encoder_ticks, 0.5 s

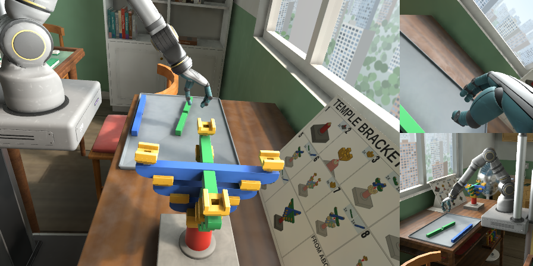R joints -35 22 -14 122 -74 14 99, 480 126 122, 0 -3 -100, 99 -11 0, 27, tips 13 20 104, 20 59 105, 6 59 105. Torso joints 588. Base. Camera 398 -684 493, 11 85 -51, 99 -7 10
1646,2300,1889,3437,1210,2208,3170,27,13,20,104,20,59,105,6,59,105,588,0,0,2048

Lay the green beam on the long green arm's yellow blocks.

1500,2431,1923,3358,1207,2302,3393,27,13,19,104,20,60,105,6,59,105,588,0,0,2048
